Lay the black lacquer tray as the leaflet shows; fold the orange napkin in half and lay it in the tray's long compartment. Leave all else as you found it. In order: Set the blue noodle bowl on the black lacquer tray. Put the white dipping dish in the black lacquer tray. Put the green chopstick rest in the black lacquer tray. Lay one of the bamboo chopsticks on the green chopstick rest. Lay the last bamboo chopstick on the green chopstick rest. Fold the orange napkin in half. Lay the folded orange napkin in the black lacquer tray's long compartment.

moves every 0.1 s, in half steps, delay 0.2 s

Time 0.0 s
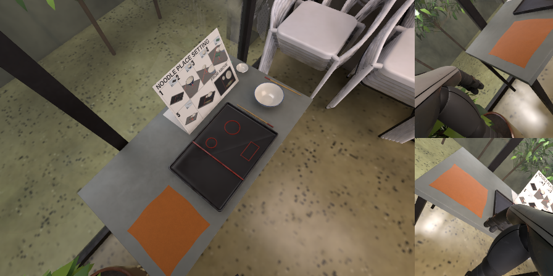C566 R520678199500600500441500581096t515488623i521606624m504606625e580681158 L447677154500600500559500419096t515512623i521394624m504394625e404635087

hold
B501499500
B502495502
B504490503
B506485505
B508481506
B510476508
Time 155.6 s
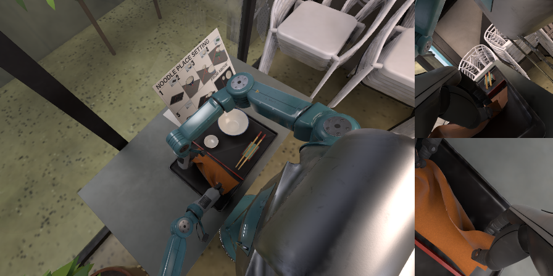C566 R473707319537581546449559437010t515534624i520560626m504560625e521634354 L499710281531587539445550433000t514455622i521442625m504444624e459661181

R500500500498500501500t500498500i500502500m500502500
R499498498489500510500t500496500i500504500m500504500
R499498498479500517500t500497500i500503500m500503500
R499500498475500521500t500496500i500504500m500504500
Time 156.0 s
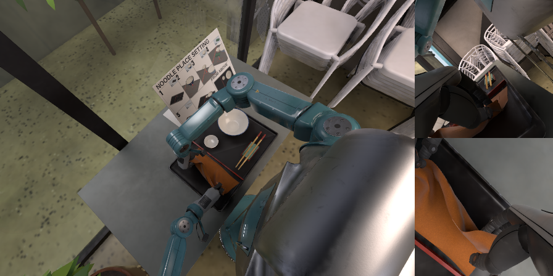C566 R473707319537581545449558437019t515530624i521564625m504564625e521634354 L499710281531587539445550433000t514455622i521442625m504444624e459661181

R497502495473500522500
R497504490471500523500
R496502488470500524500
R493502486471500523500
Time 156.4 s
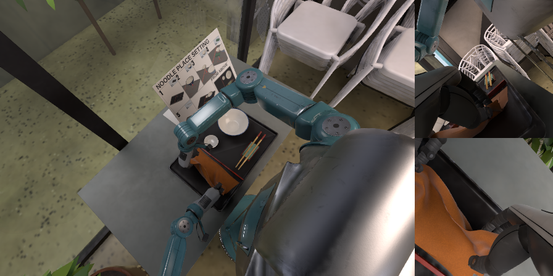C566 R472707317524592530442539428028t515525624i521569625m504569625e530636360 L499710281531587539445550433000t514455622i521442625m504444624e459661181

R491504482471500523500
R488506477473500522500
R486506476475500521500
R483504475478500520500
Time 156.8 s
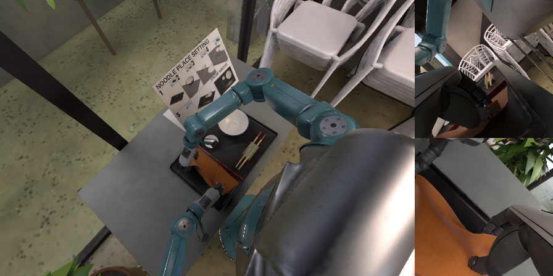C566 R470708313508599509437512423030t515525624i522570625m504569625e540641364 L499710281531587539445550433000t514455622i521442625m504444624e459661181

R483504475481500516500
R484504472484500512500
R484504472489500510500e496512491
R487502478494500505500e489504492
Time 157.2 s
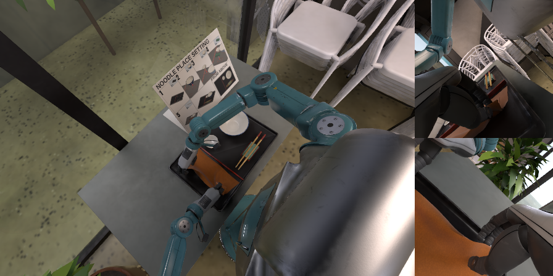C566 R466709307494599492437490423030t515525624i522570625m504569625e544646363 L499710281531587539445550433000t514455622i521442625m504444624e459661181

R488496481
R491482487502500499500
R494468492504500498500
R495450498506500495500
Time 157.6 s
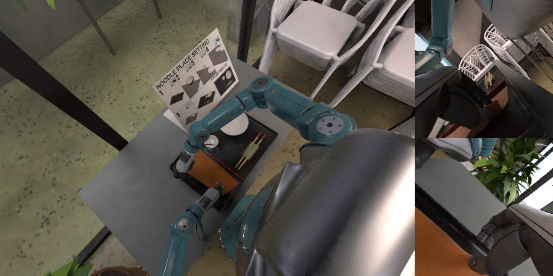C566 R463709302489599486438483423030t515525624i522570625m504569625e542647361 L499710281531587539445550433000t514455622i521442625m504444624e459661181

R496438500509500491500
R495442503509500491500
R495456503508500494500
R496476502
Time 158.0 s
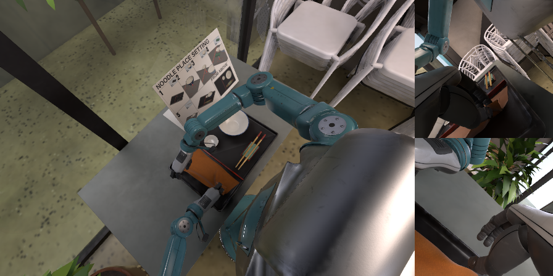C566 R462699301493599491437489423030t515525624i522570625m504569625e539642362 L499710281531587539445550433000t514455622i521442625m504444624e459661181

hold
hold
hold
R502500504502510499500
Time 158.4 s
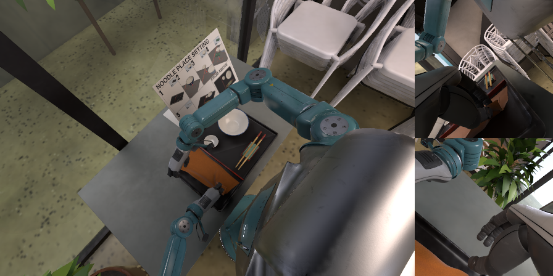C566 R461693302496600495437493423030t515525624i522570625m504569625e537639363 L499710281531587539445550433000t514455622i521442625m504444624e459661181

R503502510503522496500
R506504517503536496500
R509506522504546494500
R509506527505550493500
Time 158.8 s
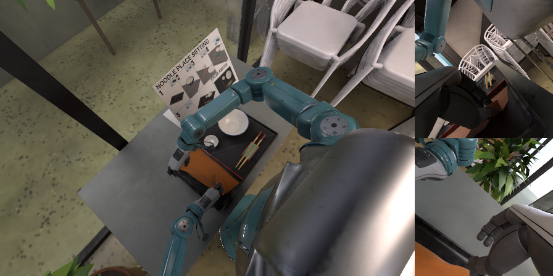C566 R462693303497600497429495430030t515525624i522570625m504569625e537638363 L499710281531587539445550433000t514455622i521442625m504444624e459661181

R509506527505552493500
R509508527503554492500e509508500
R507510528503554492500
R509512527503554492500
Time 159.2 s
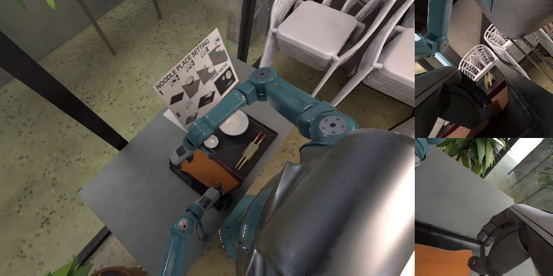C566 R464695309501600501408501461030t515525624i522570625m504569625e541640364 L499710281531587539445550433000t514455622i521442625m504444624e459661181

R508514525500552491500
R509518527500552491500
R507520528500552491500
R509520527500552491500
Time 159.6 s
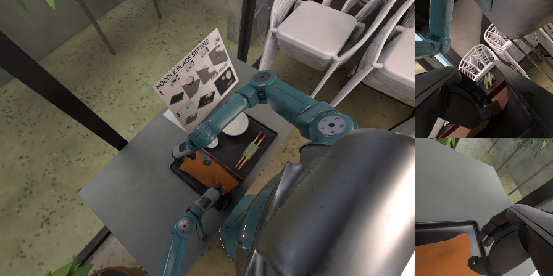C566 R466697315508600499400508500030t515525624i522570625m504569625e542643363 L499710281531587539445550433000t514455622i521442625m504444624e459661181

R508520525498550492500e491512491
R506516521499540494500
R504510516498528496500
R502506508499514498500
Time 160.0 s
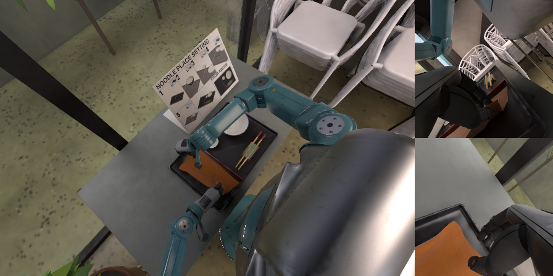C566 R468702321513599494408514537030t515525624i522570625m504569625e541647361 L499710281531587539445550433000t514455622i521442625m504444624e459661181

hold
hold
hold
R505512502
R511526504
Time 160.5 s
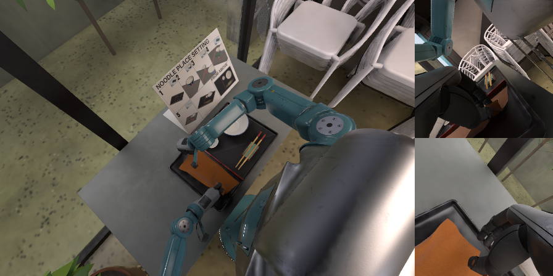C566 R468703322514599493412515545030t515525624i522570625m504569625e541648361 L499710281531587539445550433000t514455622i521442625m504444624e459661181

R512536507
R512536505
R508530503
R505524502
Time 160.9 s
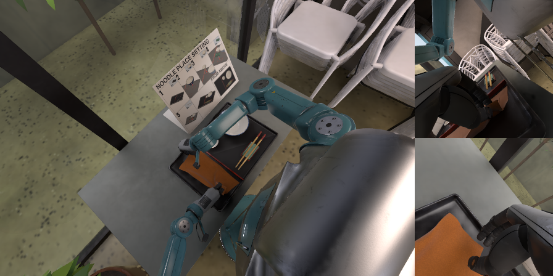C566 R470708323514599493412515545030t515525624i522570625m504569625e543649361 L499710281531587539445550433000t514455622i521442625m504444624e459661181

R507512505
R512504510
R515500513
R517500512
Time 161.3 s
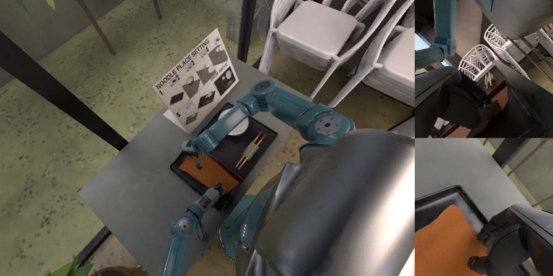C566 R471713324514599493412515545030t515525624i522570625m504569625e545651360 L499710281531587539445550433000t514455622i521442625m504444624e459661181

R517500512
R515500513
R515500513
R514498511
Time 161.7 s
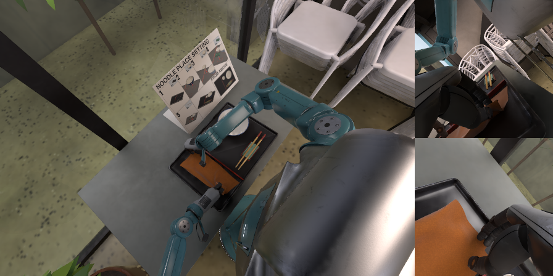C566 R475713326514599493412515545030t515525624i522570625m504569625e549650362 L499710281531587539445550433000t514455622i521442625m504444624e459661181

R509486505
R500472500e495482507
R487456491
R477450485
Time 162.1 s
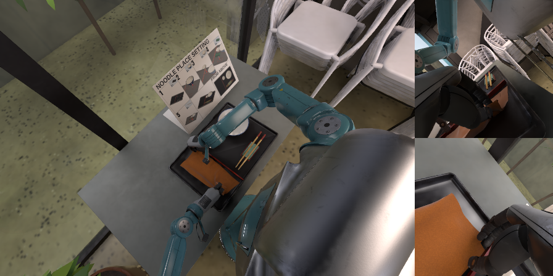C566 R478711328514599493412515545030t515525624i522570625m504569625e552649364 L499710281531587539445550433000t514455622i521442625m504444624e459661181

R476458483
R480470487
R490484494
R496494497
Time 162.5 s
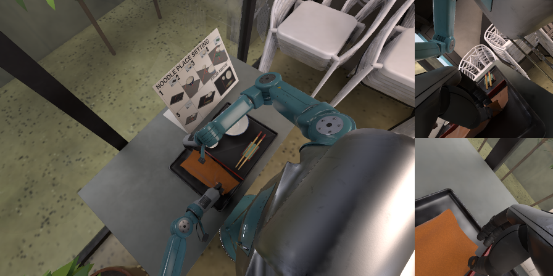C566 R474702326514599493412515545030t515525624i522570625m504569625e547646364 L499710281531587539445550433000t514455622i521442625m504444624e459661181

hold
R500500500
hold
L494500496
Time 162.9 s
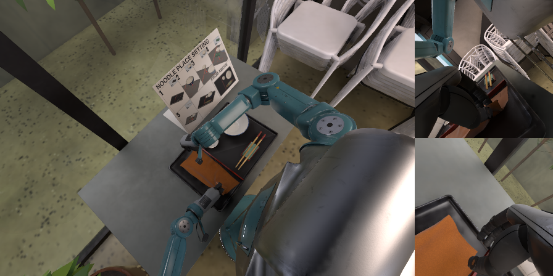C566 R472700325514599493412515545030t515525624i522570625m504569625e545646363 L499710281531587539445550433000t514455622i521442625m504444624e459661181

L490502494
L488504490
L491502491
L493500495t503495498i500508497m500501500
L497500499t502507501i500500499m500496501
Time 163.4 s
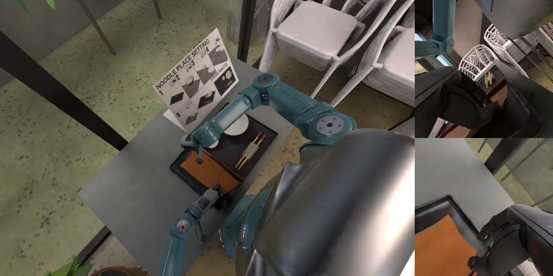C566 R472700325514599493412515545030t515525624i522570625m504569625e545646364 L498710280532587539445550433000t514455622i521442625m504444624e460661179

Lt501515502i500494500m500492501
Lt501516503i500493501m500492501
Lt500511502
hold
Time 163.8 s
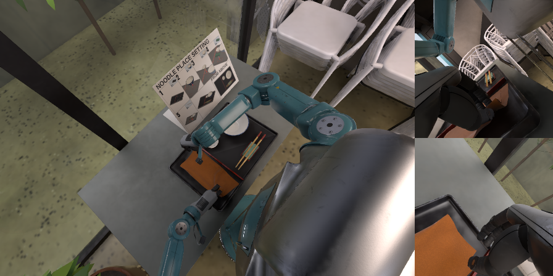C566 R472700325514599493412515545030t515525624i522570625m504569625e545646364 L497710279531587539445550433004t515460623i521442624m504441625e460661179

Lt500501500
hold
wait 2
R500486500t500494500i500506500m500506500 L497486495
R504468503t500488500i500511500m500511500 L494472492t500502500i500498500m500498500
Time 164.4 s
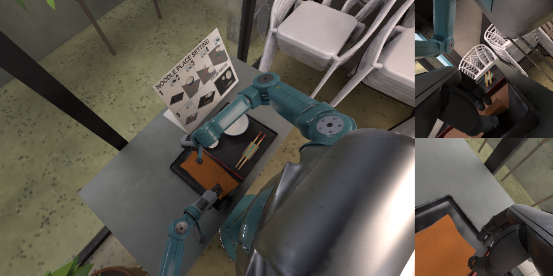C566 R472700325514599493412515545030t515525624i522570625m504569625e545646364 L497710279531587539445550433020t515471625i521436626m504436625e460661179

R518450513501494502500t500484500i500516500m500516500 L490460489t500508500i500492500m500492500e482472487
R536440527502486504500t500482500i500517500m500517500 L490452489t500513500i500487500m500487500e478466487
R555436544504478507500t500482500i500517500m500518500 L491434491500498500500t500517500i500483500m500484500
R571436554503472510500t501484500i499516500m500518500 L488426488498494501500t500518500i500483500m500483500
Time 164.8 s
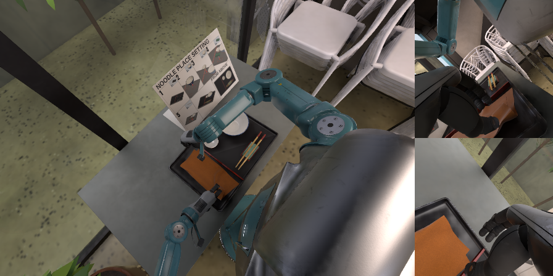C566 R475692327513599494410514542056t515512624i522583625m504583625e547643366 L495704277531587539445550433029t515475625i521431626m504431625e457657177

R580436558503470510500t500485499i499511500m500515500 L466434472493480504500t500518500i500482500m500482500
R580438558503470510500i500507499 L440448456488464508500t500518500i500483500m500482500
R570444552503474510500t500495499i500504499 L425460443484452508500t500517499i500486500m500482500
R558452545502478508500 L420470442483448506500t500513498i500491499
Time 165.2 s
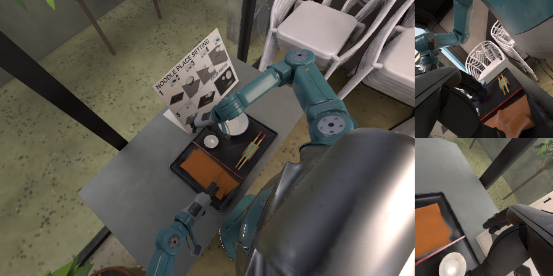C566 R490678339506600498403506523096t515491624i521603625m504604626e569631374 L489690273525589538452546425072t515497625i521409626m504409626e452646171

R544464534500484504500 L419476440482448504500i500494498
R529478522499490503500 L418476438480448505500
R512490512 L417474436479446504500t500501500
R503496505500498500500 L416472434480446501500
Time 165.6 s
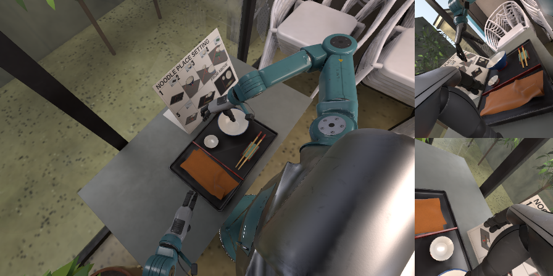C566 R501669348501600500400501508096t515488623i521605624m504606625e592617373 L472683259507594533482533407096t515512623i521397625m504394626e455633154

L419470431480446496500
L422466425480446496500
L427466420479448495500
L434468417481450494500
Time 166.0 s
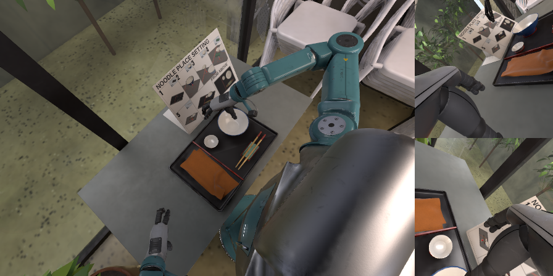C566 R502668349500600500400500507096t515488623i521606624m504606625e595615372 L454677244497598519521519404096t515512623i521398626m504394626e463625141

L445470420483454493500
L455474431486460494500
L468482449490470494500
L479488466493480495500
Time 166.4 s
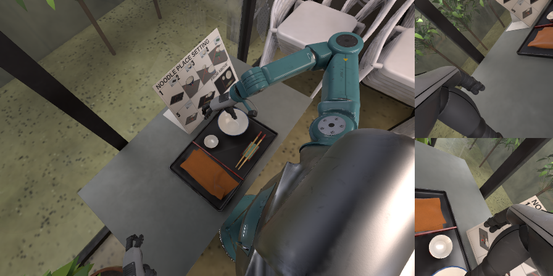C566 R502668349500600500400500507096t515488623i521606624m504606625e595615372 L441670226498600504554505416096t515512623i521398626m504394626e470617133

L489496483
hold
L500500500
hold
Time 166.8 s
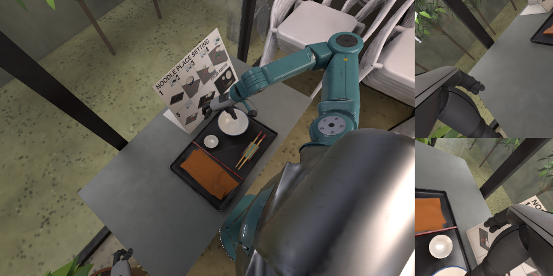C566 R502668349500600500400500507096t515488623i521606624m504606625e595615372 L437668219500600500564500423096t515512623i521398626m504394626e473615131

L501500502
L510504511500504500500
L524510522497510499500
L542518539496520497500
L556526555496528497500
L571532567494534496500e445530552
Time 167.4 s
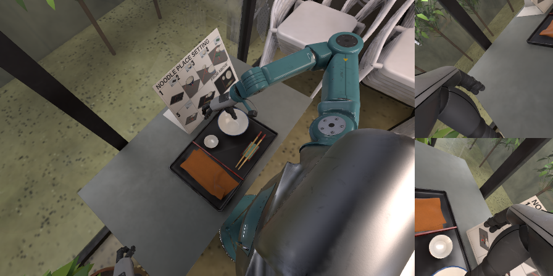C566 R502668349500600500400500507096t515488623i521606624m504606625e595615372 L439669221500600499562499421096t515512623i521398626m504394626e472616132

L580534576492540497500
L586534583492542497500
L587536582494542496500
L587536582494542496500
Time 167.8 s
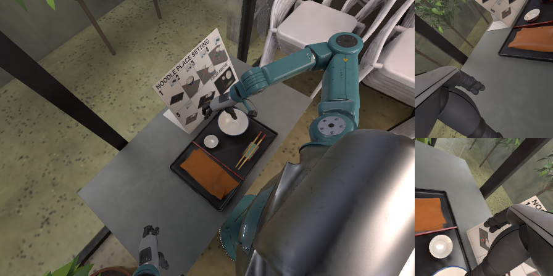C566 R502668348500600500400500507096t515488623i521606624m504606625e595616372 L454675235502600494540494409096t515512623i521398626m504394626e460622143

L587538580492540497500
L587536582493540499500e467544628
L587536582494542501500e479538633
L587536580494542501500e493534635
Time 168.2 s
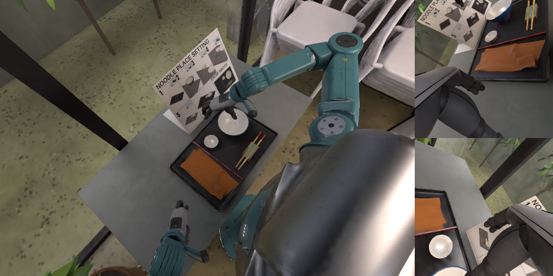C566 R502668349500600500400500507096t515488623i521606624m504606625e595616372 L472683253501599488510488401096t515512623i521398626m504394626e449634166

L585536576494540501500
L574534568494534501500
L561536555496528500500
L540542536498520501500
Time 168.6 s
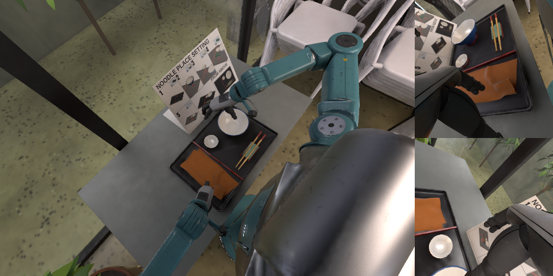C566 R502668349500600500400500507096t515488623i521606624m504606625e595616372 L490691270496598482480482404096t515512623i521398626m504394626e446642195

L523548520500510500500
L512550510500504500500
L503550501
L494538487
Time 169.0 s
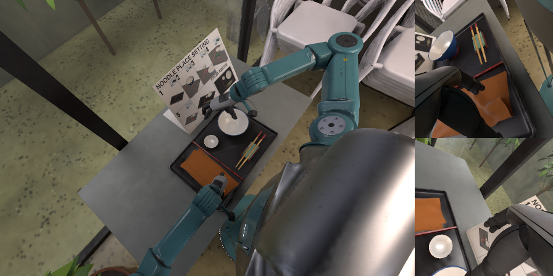C566 R502668349500600500400500507096t515488623i521606624m504606625e595616372 L500700279493598480465479409096t515512623i521398626m504394626e451647209

L489522474
L486508467
L486504462
L486500462
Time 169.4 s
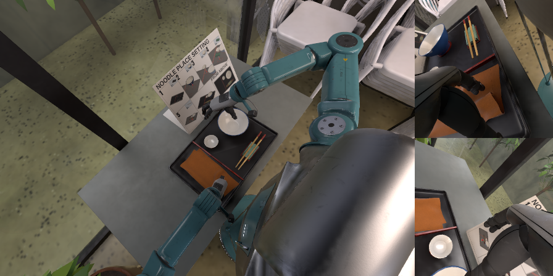C566 R502668349500600500400500507096t515488623i521606624m504606625e595616372 L499709277493598480465479409096t515512623i521398626m504394626e452651205

L486500462
L483500461
L485500461e491484460
L485500461
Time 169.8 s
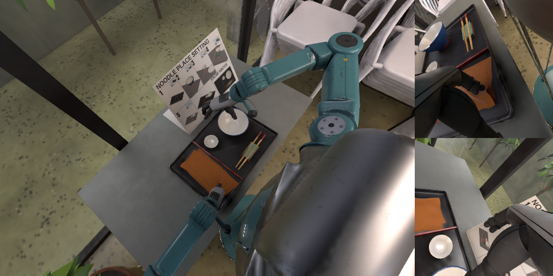C566 R502668349500600500400500507096t515488623i521606624m504606625e595616372 L496709269492598481465479409096t515512623i521398626m504394626e450650196

L485496465
L489480474
L492460484
L484442490502496499500
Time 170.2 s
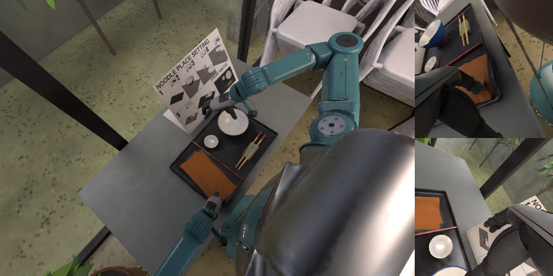C566 R502668349500600500400500507096t515488623i521606624m504606625e595615372 L493709260492598481465479409096t515512623i521398626m504394626e449647187

L469432491504492498500
L443438484505484497500
L417448476510476497500
L401454471512472496500
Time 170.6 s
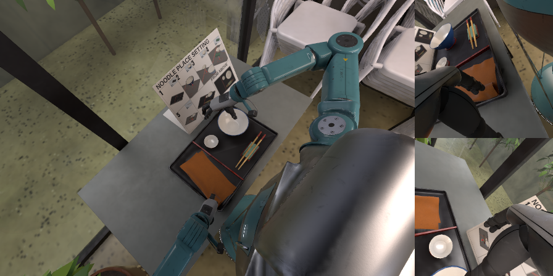C566 R502668349500600500400500507096t515488623i521606624m504606625e595616372 L489697257494598482467481407096t515512623i521398626m504394626e446640182

L398456470512472496500
L398456470513472498500
L399456472511472499500
L406460473511474499500
